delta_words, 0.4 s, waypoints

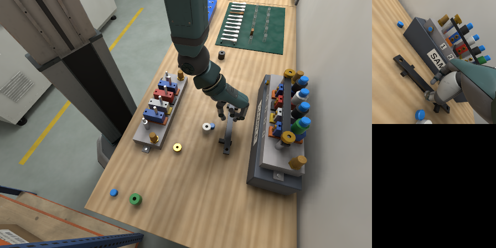R 120 485 301, 1 99 -16, 98 -4 -21, 12, tips 16 25 123, 16 61 123, 7 43 73. Base. Camera 524, -4 86 50, 100 5 0

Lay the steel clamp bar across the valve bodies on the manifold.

R down 11 tipaway 0 open 7t500498501i499510502m500500502 B500500500
